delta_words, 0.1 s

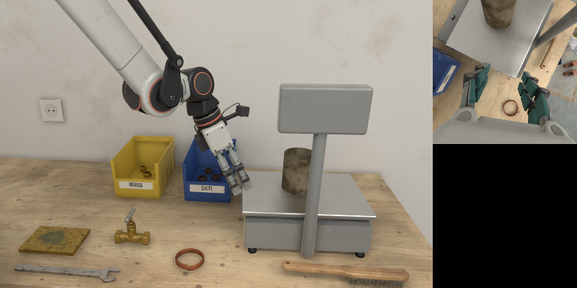R 49 396 790, 40 91 7, 17 0 -98, 72. Camera 573, 0 36 93, 100 0 0

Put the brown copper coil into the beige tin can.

R left 33 down 30 near 27 tipnear 2 tipleft 7 close 32
